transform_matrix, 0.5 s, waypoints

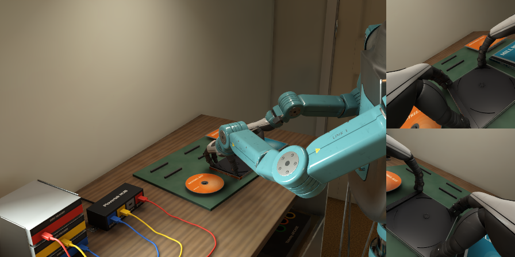R 443 -267 33, 18 29 -94, 92 -40 5, 86, tips 15 -4 125, 21 97 125, 4 97 125. L 506 -154 40, -16 -31 -94, -82 58 -6, 77, tips 15 -1 125, 21 -92 125, 4 -93 125. Base. Camera 337 1021 678, 20 -90 -39, -98 -21 -3
right matrix: 0.357 0.917 0.176 0.443 0.870 -0.395 0.295 -0.267 0.340 0.048 -0.939 0.033; gripper: 0.086; thumb: 0.015 -0.004 0.125; index: 0.021 0.097 0.125; middle: 0.004 0.097 0.125
left matrix: -0.557 -0.816 -0.156 0.506 -0.755 0.576 -0.314 -0.154 0.345 -0.057 -0.937 0.040; gripper: 0.077; thumb: 0.015 -0.001 0.125; index: 0.021 -0.092 0.125; middle: 0.004 -0.093 0.125
base: 0.000 0.000 0.000

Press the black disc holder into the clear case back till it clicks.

right matrix: 0.360 0.918 0.167 0.443 0.868 -0.396 0.300 -0.267 0.341 0.037 -0.939 0.029; thumb: 0.015 -0.004 0.124; middle: 0.003 0.098 0.126
left matrix: -0.557 -0.816 -0.154 0.505 -0.756 0.575 -0.314 -0.156 0.344 -0.059 -0.937 0.028; gripper: 0.044; thumb: 0.015 -0.020 0.125; index: 0.021 -0.079 0.126; middle: 0.004 -0.085 0.125
